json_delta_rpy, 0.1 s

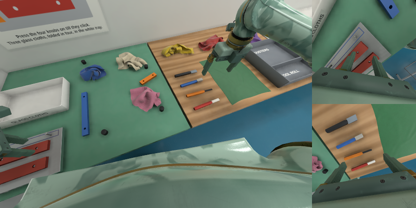R 457 -340 942, 0 0 -100, 0 -100 0, 110. L 274 430 893, 0 0 -100, -76 -65 0, 50. Base. Head -10 62. Camera 159 -11 1282, 46 -8 -88, -17 -99 0

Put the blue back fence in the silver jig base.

{"left": {"position": {"x": 8.3, "y": -9.4, "z": -0.2}, "rotation": {"roll": 0.0, "pitch": -0.2, "yaw": 3.9}}}
